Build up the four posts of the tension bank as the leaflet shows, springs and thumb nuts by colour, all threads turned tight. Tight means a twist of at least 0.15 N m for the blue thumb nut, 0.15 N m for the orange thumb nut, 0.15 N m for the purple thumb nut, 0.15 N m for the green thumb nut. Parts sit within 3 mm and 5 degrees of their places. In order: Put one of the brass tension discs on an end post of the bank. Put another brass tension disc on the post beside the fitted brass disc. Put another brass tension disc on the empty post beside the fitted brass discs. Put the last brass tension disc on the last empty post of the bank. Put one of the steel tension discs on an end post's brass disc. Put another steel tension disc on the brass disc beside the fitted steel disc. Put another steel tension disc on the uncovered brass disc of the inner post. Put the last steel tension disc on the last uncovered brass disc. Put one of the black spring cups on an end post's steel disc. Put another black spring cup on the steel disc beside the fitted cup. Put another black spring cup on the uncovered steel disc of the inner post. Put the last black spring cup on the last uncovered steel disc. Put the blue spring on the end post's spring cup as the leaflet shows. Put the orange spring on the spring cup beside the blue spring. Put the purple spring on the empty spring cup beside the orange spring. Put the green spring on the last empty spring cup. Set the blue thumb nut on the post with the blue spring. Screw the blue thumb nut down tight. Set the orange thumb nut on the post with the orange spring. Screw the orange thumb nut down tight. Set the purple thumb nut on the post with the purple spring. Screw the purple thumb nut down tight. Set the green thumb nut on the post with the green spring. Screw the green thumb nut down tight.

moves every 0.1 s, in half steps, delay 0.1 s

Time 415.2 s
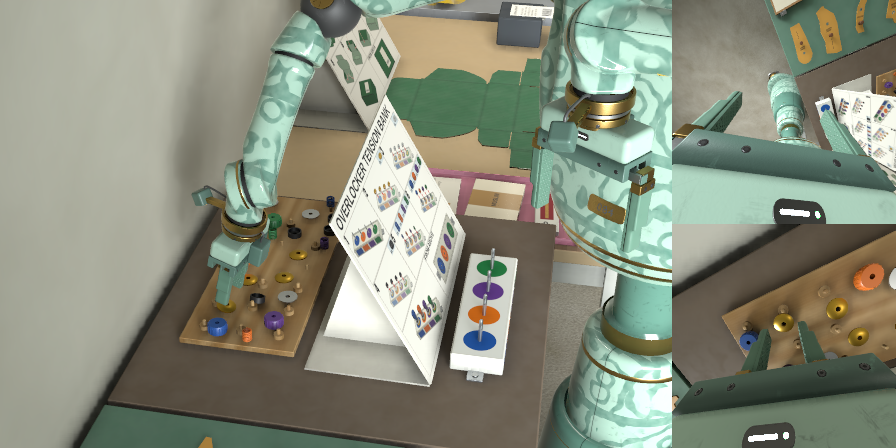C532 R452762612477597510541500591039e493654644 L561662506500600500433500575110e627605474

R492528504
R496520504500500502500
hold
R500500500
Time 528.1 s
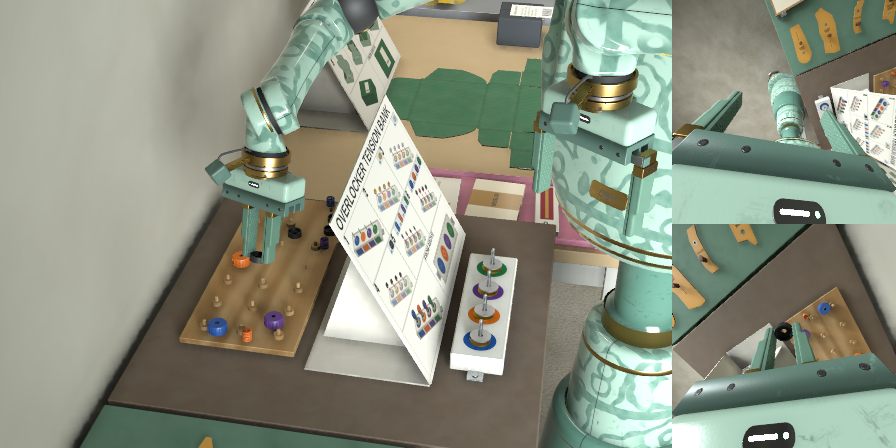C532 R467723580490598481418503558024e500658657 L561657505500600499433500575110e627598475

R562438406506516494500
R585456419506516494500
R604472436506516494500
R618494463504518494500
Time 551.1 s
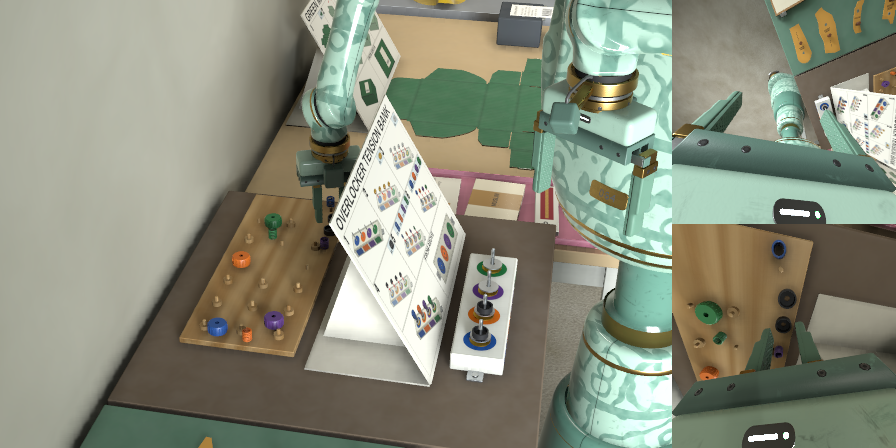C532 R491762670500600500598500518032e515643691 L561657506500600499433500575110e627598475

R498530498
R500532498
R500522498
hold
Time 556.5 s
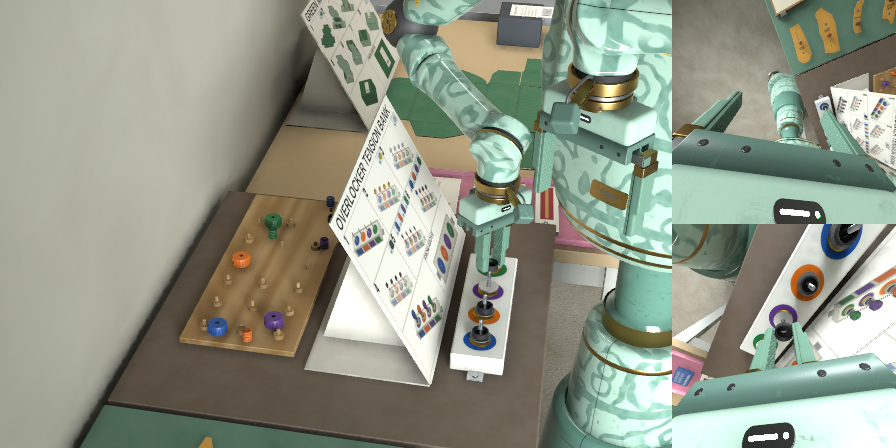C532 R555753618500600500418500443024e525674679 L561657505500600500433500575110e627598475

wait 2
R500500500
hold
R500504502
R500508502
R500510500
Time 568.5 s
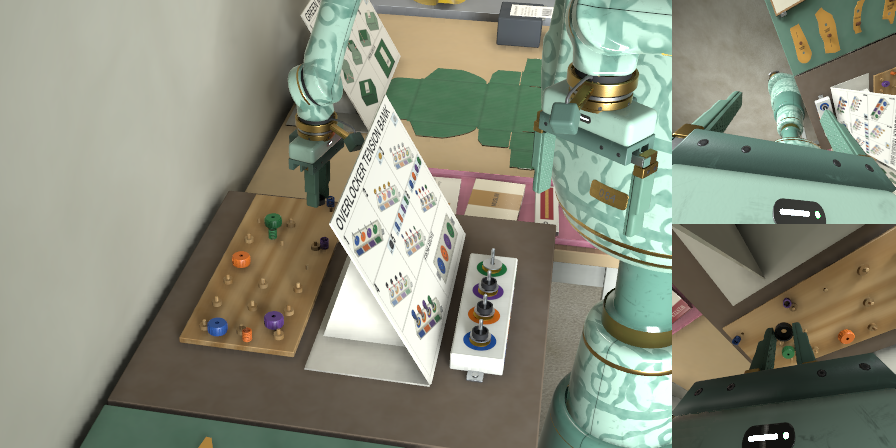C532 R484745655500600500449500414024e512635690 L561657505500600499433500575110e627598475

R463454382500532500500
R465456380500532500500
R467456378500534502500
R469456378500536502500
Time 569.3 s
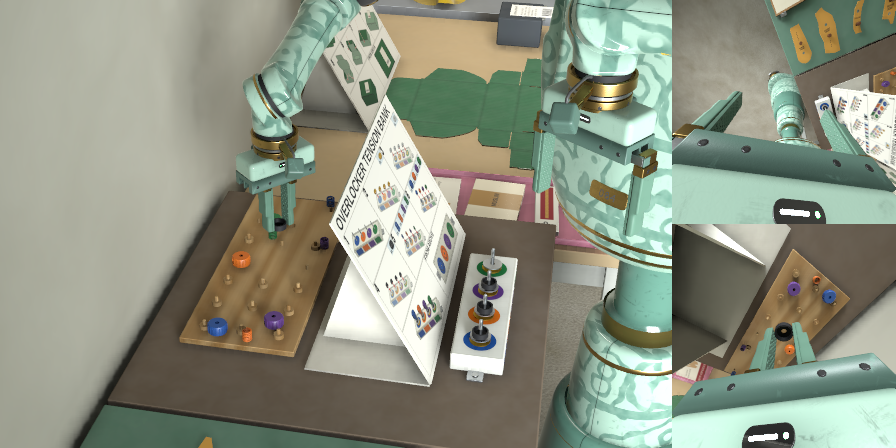C532 R471726605501600500414500448024e502655665 L561657505500600499433500575110e627598475

R500456376500540502500
R512456376500540502500
R525458379500542502500
R547460387500542502500
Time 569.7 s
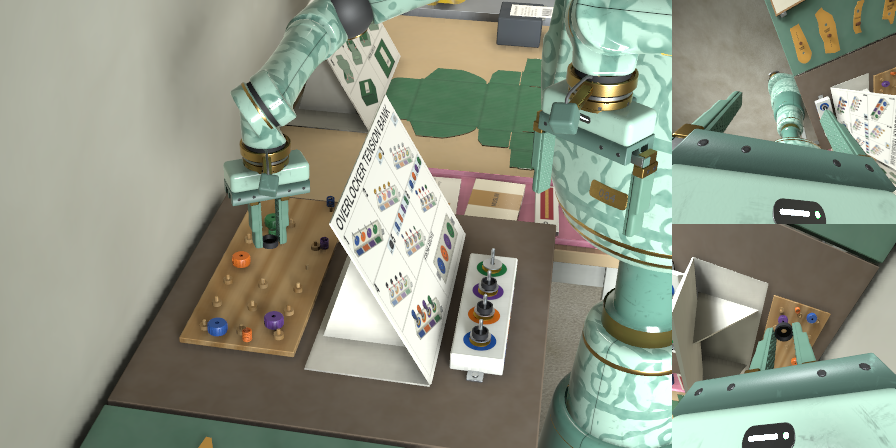C532 R471718582500600500404500471024e498657649 L561657505500600499433501575110e627598475

R568464398498542502500
R593476422498542500500
R611490449498542500500
R621506489500542500500
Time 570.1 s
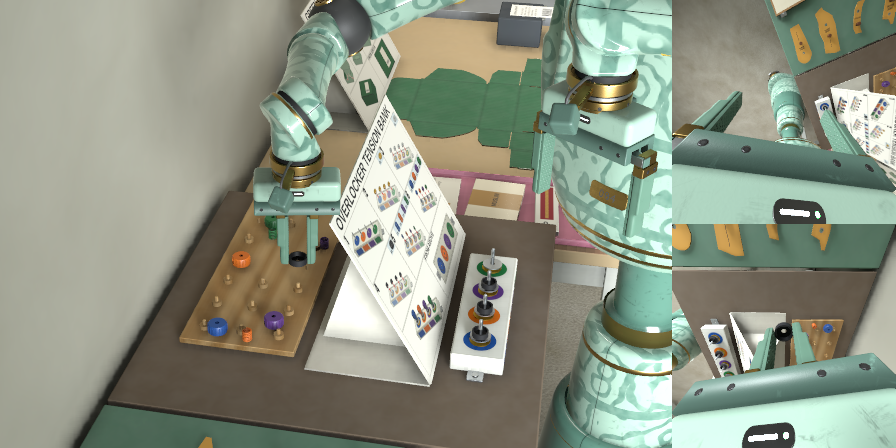C532 R485711561499600500400499501024e496656632 L561657505500600499433500575110e627598475

R623518524500540498500
R615530553498540498500
R606538573498540498500
R595542588500540498500
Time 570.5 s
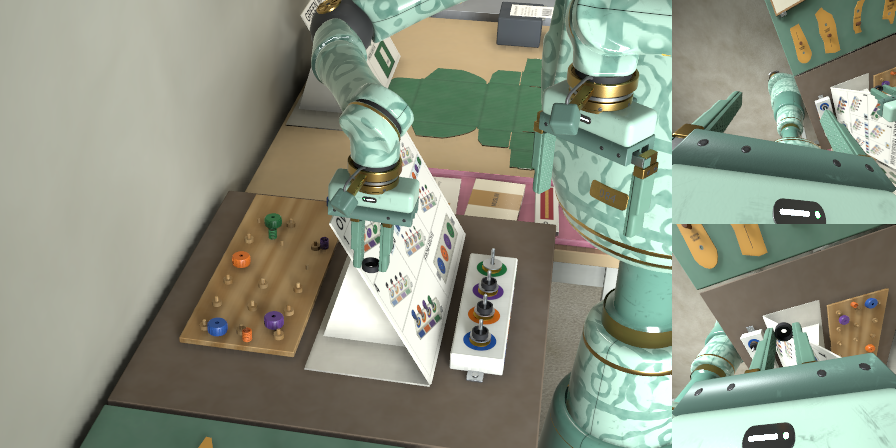C532 R509714563499600500405499530024e497659634 L561657505500600500433500575110e627598475

R586544595500538498500
R580548599500538498500
R576548603500536498500
R572548605502534498500
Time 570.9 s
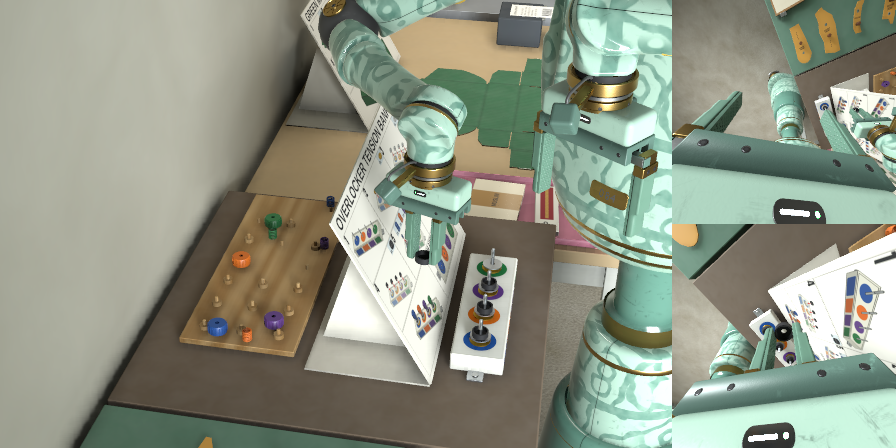C532 R528724581499600499416499555024e501663648 L561657505500600500433500575110e627598475

R568548604500532498500
R566550604500532498500
R564552604500530500500
R562554604500528500500
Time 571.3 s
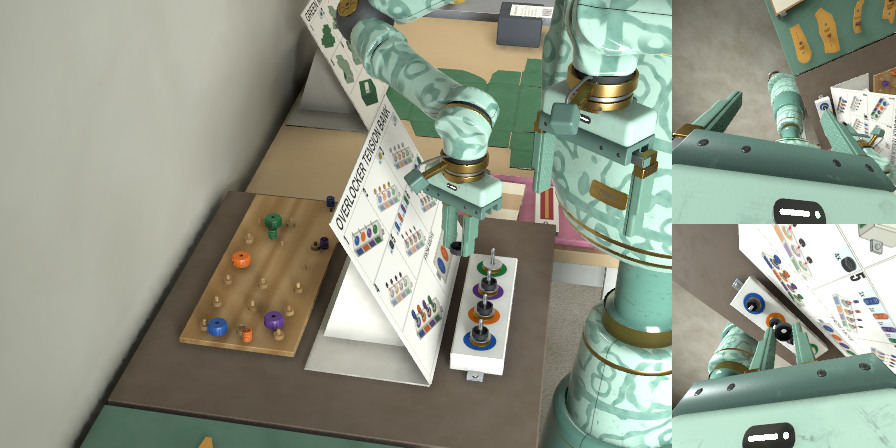C532 R544736606500600500434500575024e510665669 L561657505500600500433500575110e627598475

R558554604500524500500
R552552597500520500500
R545550587500518500500
R532544562500512500500
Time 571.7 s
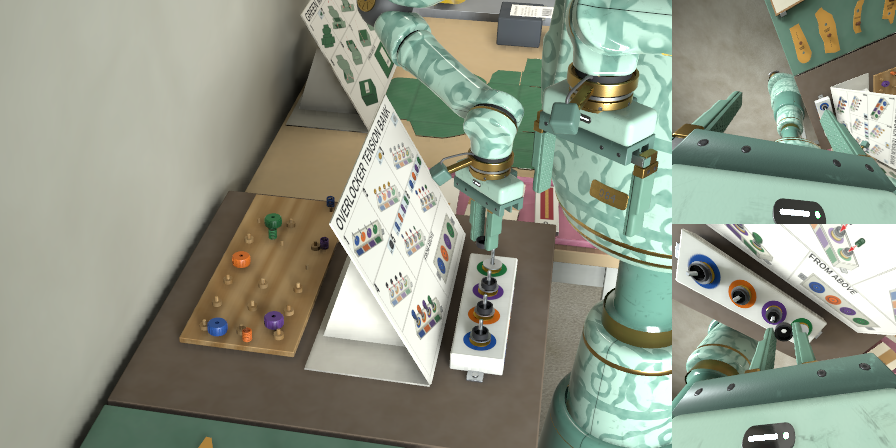C532 R555747627500600500448500585024e517663681 L561657506500600500433500575110e627598475

R520534537500508500500
R509518517
hold
hold
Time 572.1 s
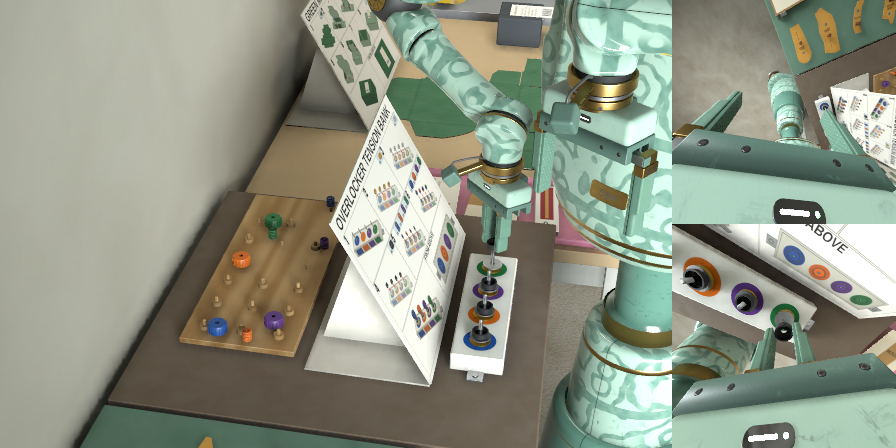C532 R559753634500600500452500588024e519664683 L561657505500600500433500575110e627598475

hold
R500500502
hold
R500502504
R500506502
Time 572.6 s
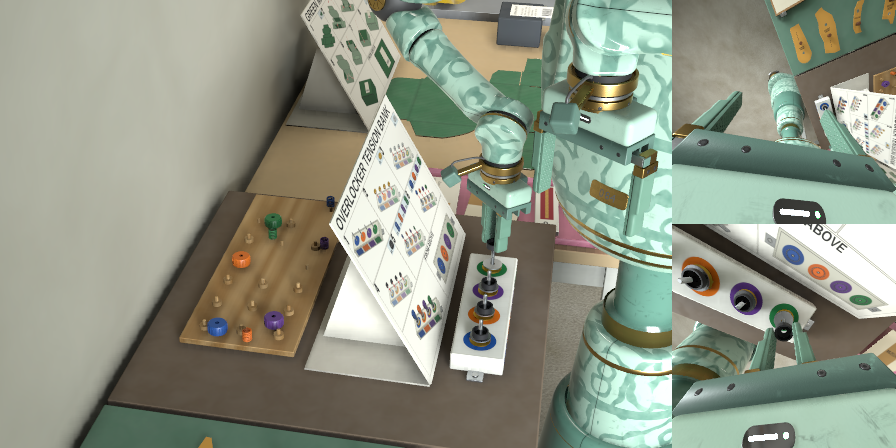C532 R559753634500600500452500588024e519663683 L561657505500600499433500575110e627598475

R502510502
R502512500
R502512500
R500512500
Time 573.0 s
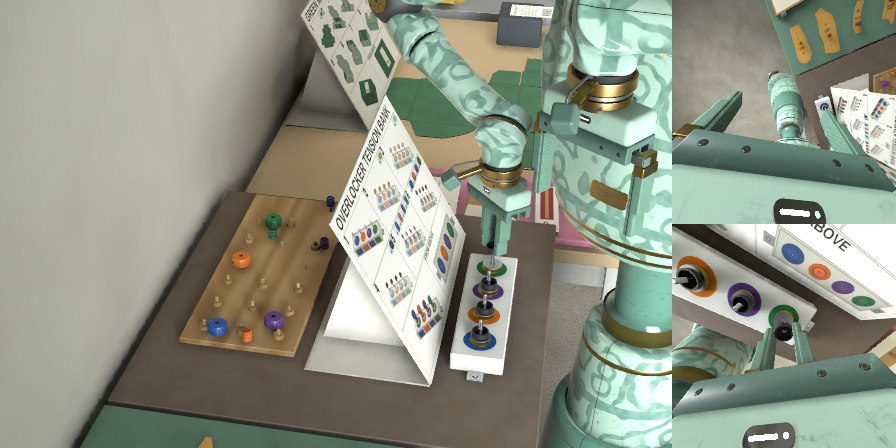C532 R559756634500600500452500588024e520665683 L561657505500600500433500575110e627598475

R500510500
R500510500
R500510500
R500512500
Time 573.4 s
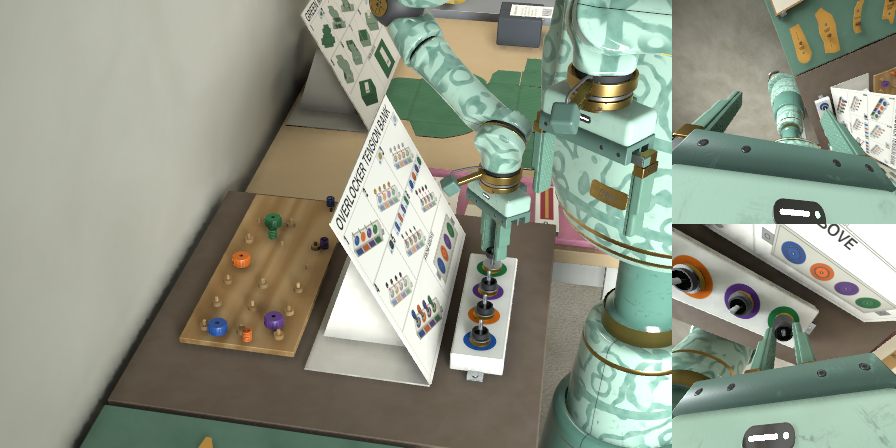C532 R559758634500600500452500588024e520666682 L561657505500600499433500575110e627598475

R500512500
R500500500
hold
hold
hold
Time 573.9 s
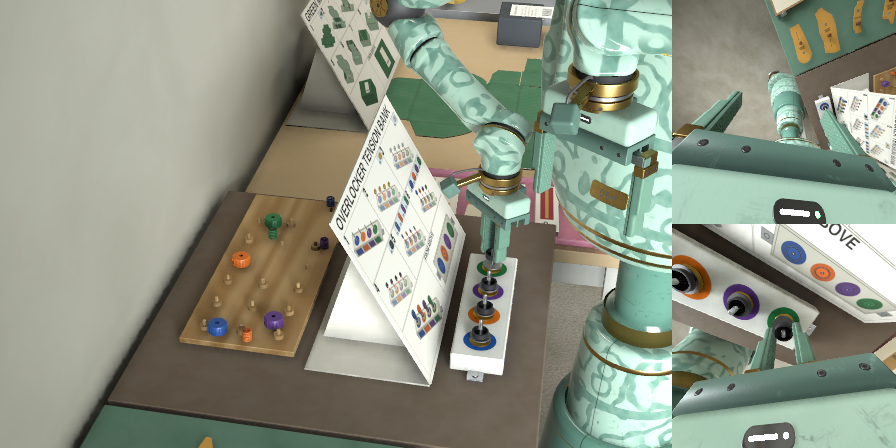C532 R559758634500600500452500588024e520666682 L561657505500600500433500575110e627598475

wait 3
R502498500
hold
R500500500
R500504500
R500510500
R500500500
hold
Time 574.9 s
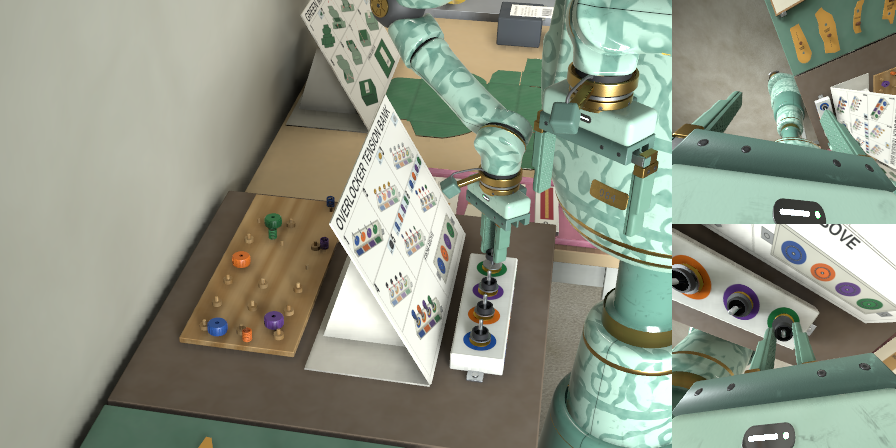C532 R559758634500600500452500588024e520666682 L561657505500600500433500575110e627598475

hold
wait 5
R500500498
hold
hold
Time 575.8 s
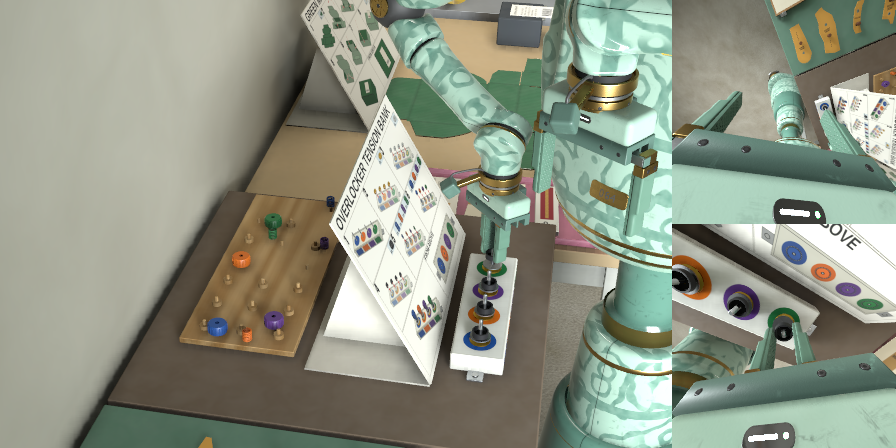C532 R559758634500600500452500588024e520666682 L561657505500600499433500575110e627598475

R500500502
hold
hold
R500500500
R500500498
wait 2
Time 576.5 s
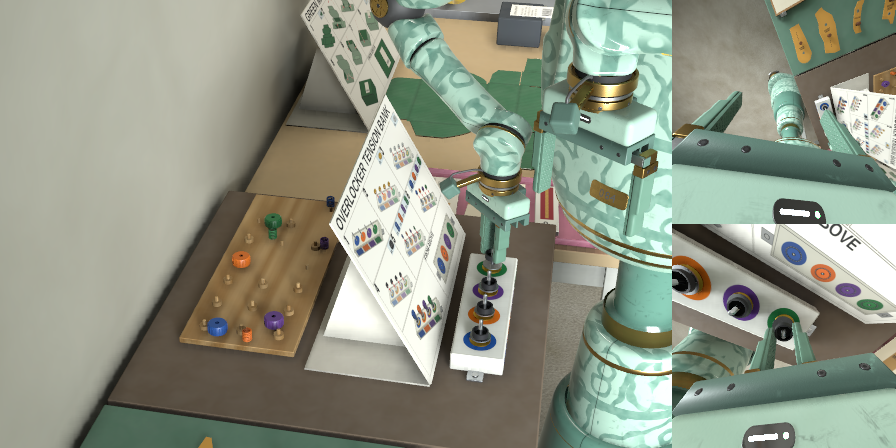C532 R559759634500600500452500588024e520666682 L561657505500600499433500575110e627598475

R502500500
hold
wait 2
R500502500
R500504500
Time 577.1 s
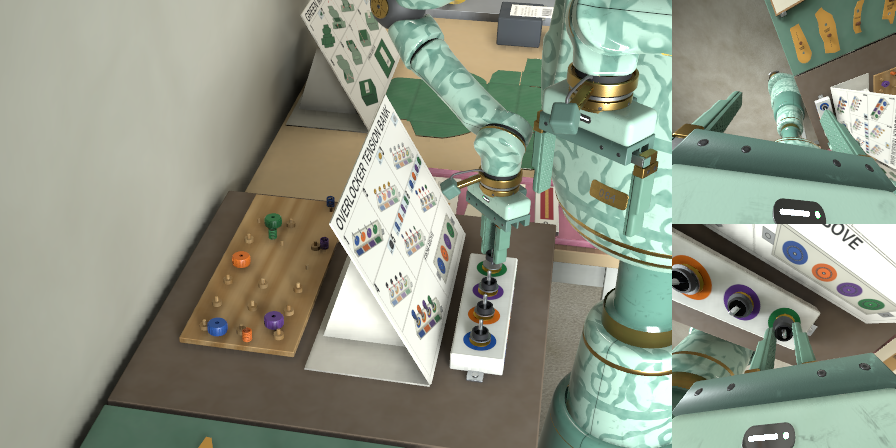C532 R559759634500600500452500588024e520666682 L561657505500600499433500575110e627598475

R500506500
R500508500
R500508502
R500508502
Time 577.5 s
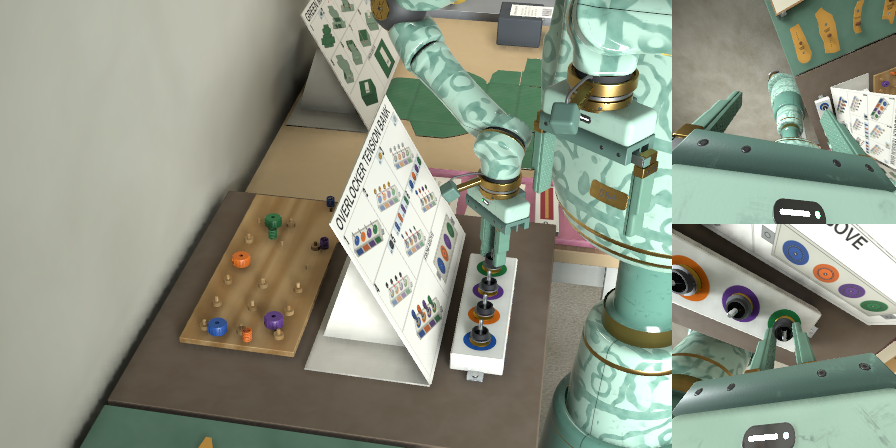C532 R559760634500600500452500588024e521667682 L561657505500600499433500575110e627598475

R500506500
R500504500
R500502500
hold
hold
R500502500500500500510
R500502500500500500507
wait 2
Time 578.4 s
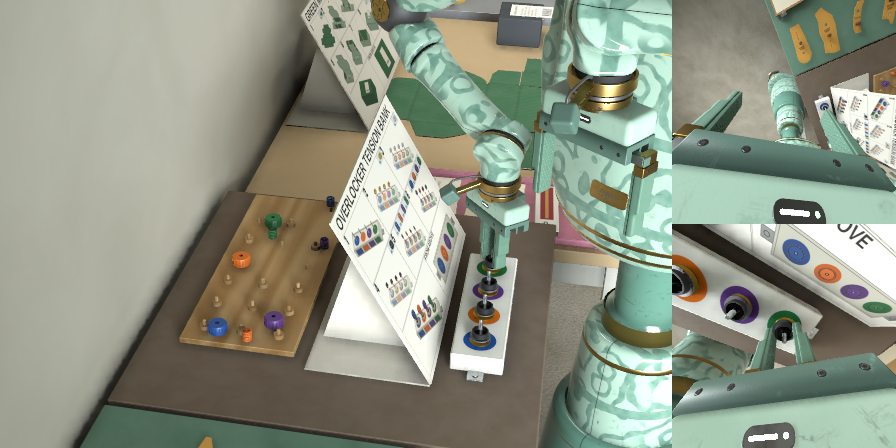C532 R559761634500600500452500588024e521667682 L561657505500600499433500575110e627598475

hold
hold
R500496500
R500476500
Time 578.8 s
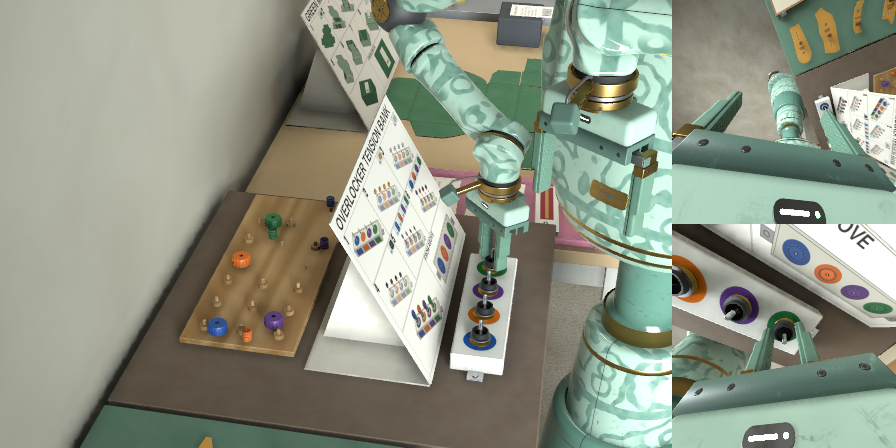C532 R559762634500600500452500588031e521668681 L561657505500600500433500575110e627598475

R496454492
R484440467500504500500
R470436440500506500500
R457434415500508500500
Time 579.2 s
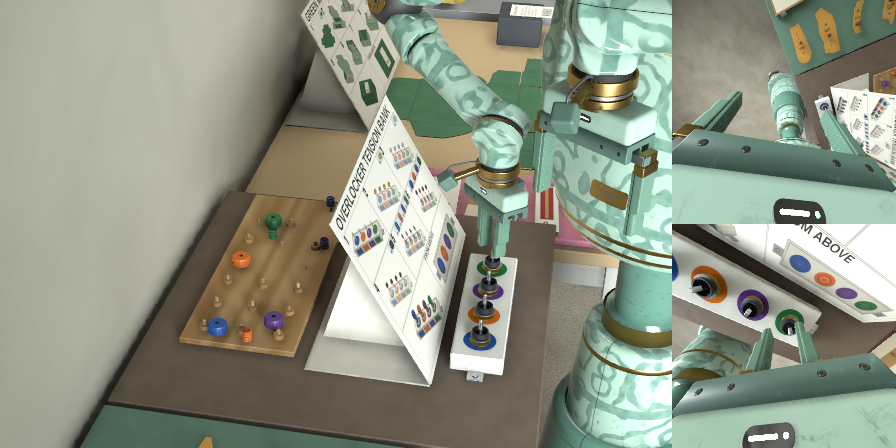C532 R556752630500600500454500589031e519665682 L561657506500600499433500575110e627598475

R448434401500510500500e467512448
R442436396500510500500e464514436
R440438396500510500500e464512428
R438440396500512500500
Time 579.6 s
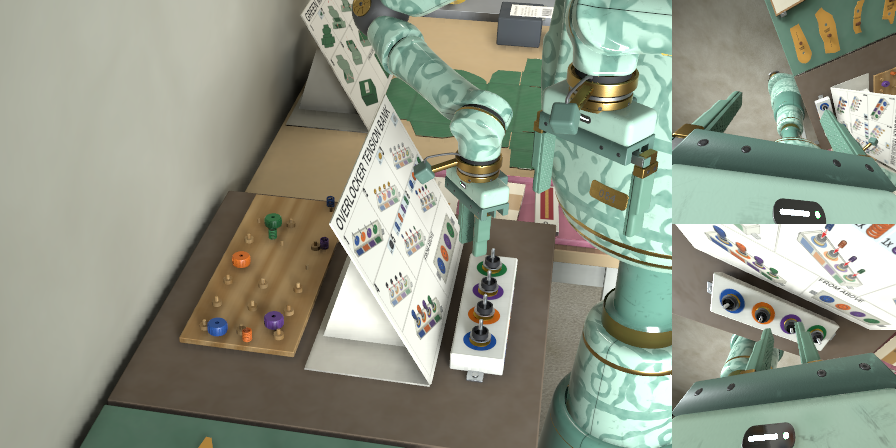C532 R546738609500600500460500592031e513666673 L561657505500600499433500575110e627598475

R436442396500514502500
R434444398500514500500
R432446400500514500500
R428448401500514500500
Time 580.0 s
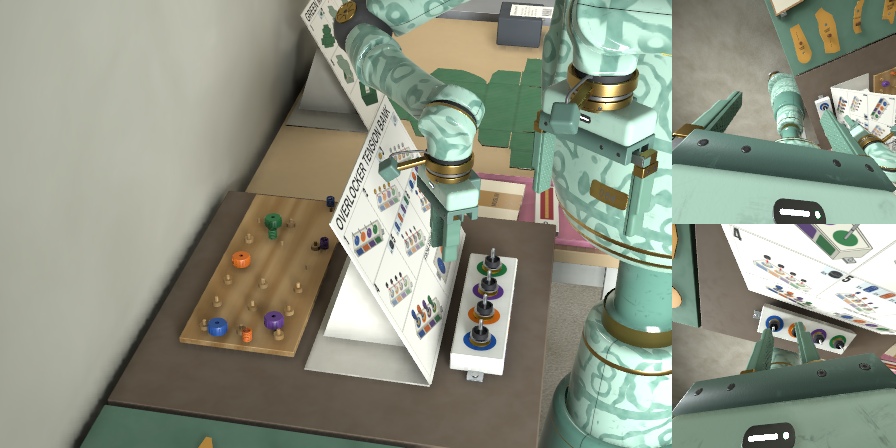C532 R532726588500600500469500595031e505667657 L561657505500600499433500575110e627598475

R424450405500516500500
R415452409500516502500
R407456416500516502500
R396460428500516502500
